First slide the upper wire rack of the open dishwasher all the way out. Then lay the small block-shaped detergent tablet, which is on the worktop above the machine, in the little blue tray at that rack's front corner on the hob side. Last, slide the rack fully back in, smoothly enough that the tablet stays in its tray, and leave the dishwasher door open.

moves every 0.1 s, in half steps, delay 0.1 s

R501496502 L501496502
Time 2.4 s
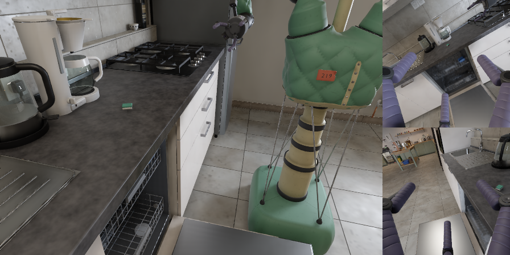C529 R536532484457510410414465537102e549440541 L631524388410507543543501590102e710453414

R501498502
R501502502
R502508503e499512498 Le499504503
R502512503e499518498 L504496502e501506504
R502518503e502522499 Le503510508
R503522501e499528498
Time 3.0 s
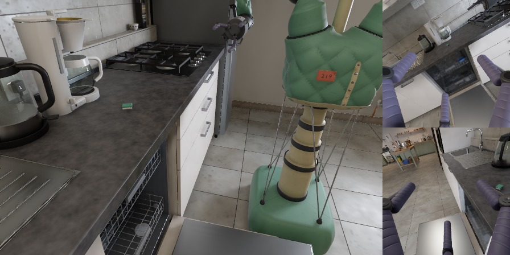C529 R536534485457510410414465537102e549441542 L631524388410507543543500590102e710453414

R503530501e501534497 Le502512511
R503534501e501538497 Le502514513
R501540502e501544497 Le501516516
R502544503e499548498 Le501520516
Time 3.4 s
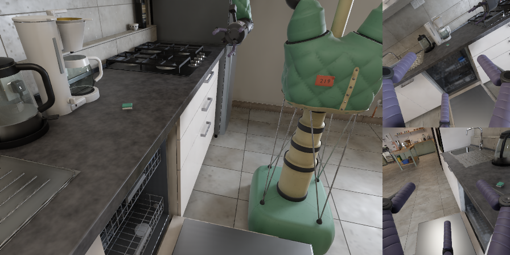C529 R536538484457510410414465537102e549446541 L631524388410507543543500590102e711455416

R501548502e499552498 L501494502e500520519
R501552502e497556499 Le502522518
R501554502e499558498 Le502524521
R501556502e497560499 Le503524519
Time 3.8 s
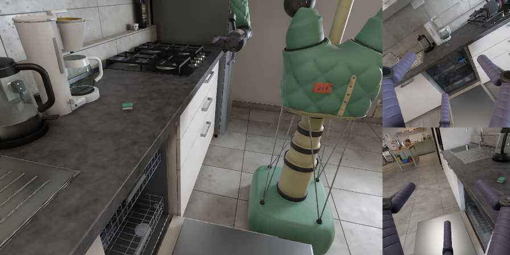C529 R536547484457510410414465537102e549456542 L631524388410507543543500590102e711458420

R504556502e499560498 Le502526521
R504558502e496562501 Le502526518
R503558501e496562501 Le502528521
R501558502e496562501 Le503528519
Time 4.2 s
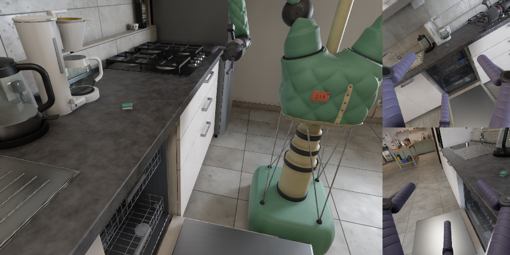C529 R536557485457510410414465537102e548466542 L631524388410507543543501590102e712462423

R501556502e499560498 Le502532521
R501554502e500558500 Le502532521
R504552502e502556499 Le502532521
R501548502e503552498 L501498502e502532521
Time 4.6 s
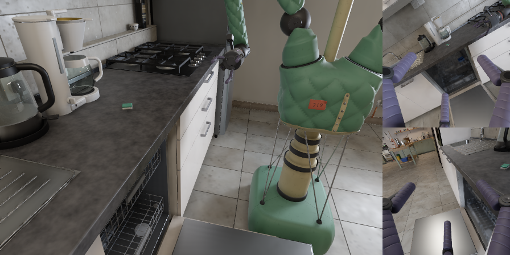C529 R536565484457510410414465537102e548473542 L631524388410507543543500590102e712465426

R503546501e505548497 Le502532518
R501540502e505544497 Le502532518
R503536501e503540498 Le501528516
R501530502e502534499 Le502524513
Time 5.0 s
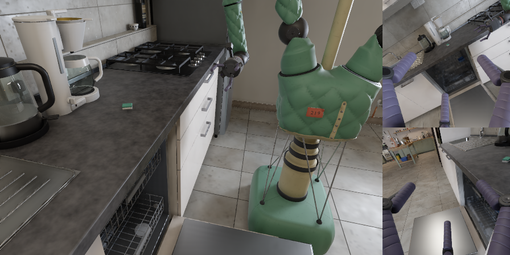C529 R536573484457510410414465537102e549481542 L631524388410507543543500590102e712470429

R501526502e502532499 L502498503
R501522502e499526498 Le501518504
R501514502e502516499
R501508502
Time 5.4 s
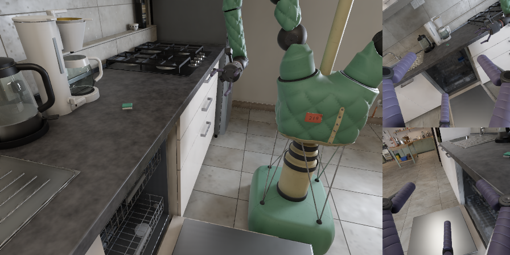C529 R536578484457510410414465537102e549486541 L631524388410507543543500590102e713473431

hold
hold
hold
hold
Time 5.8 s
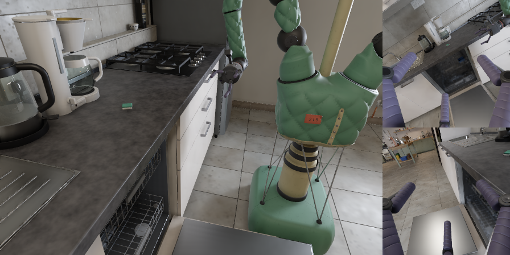C529 R536580484457510410414465537102e549487541 L631524388410507543543500590102e713474432

R502500499502498499500
R502500496504496495497
R501504490509490489500
R499506484515486483496
R496510476522482476500
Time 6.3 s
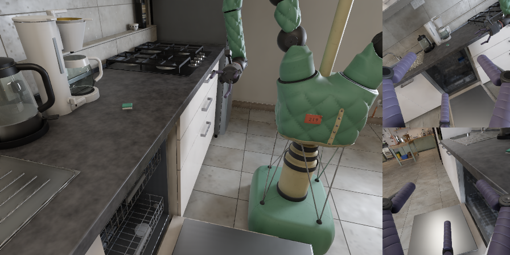C529 R536580484459513410413466535102e550486541 L631524388410507543543500590102e713474432

R495512470527480472500
R494516466533482471500
R495518463539484472500
R493518461542488472500
